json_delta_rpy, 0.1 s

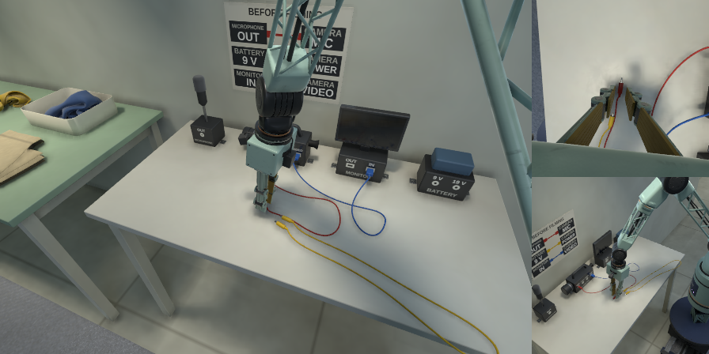R 722 136 38, 9 10 -99, 73 -69 0, 27. Base. Camera 162 279 631, 73 -20 -66, -28 -96 -3

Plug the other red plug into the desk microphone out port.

{"arm": {"position": {"x": -0.2, "y": -0.4, "z": -3.1}}}
